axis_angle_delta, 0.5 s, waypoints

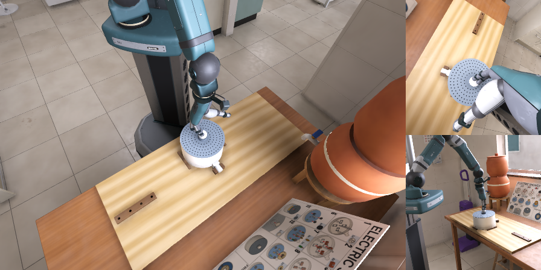R 351 377 193, -29 53 -80, 38 -70 -60, 96, tips 15 -12 123, 25 104 125, 7 105 124. Base. Camera 732 419 748, -51 -10 -86, -23 97 2

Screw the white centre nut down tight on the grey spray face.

position: 1.5 0.8 -1.1; rotation: -0.01 0.02 -1.00 25.6; thumb: 0.0 0.1 0.0; index: -0.1 0.2 -0.1; middle: 0.0 1.2 0.1
base: 0.0 0.0 0.0
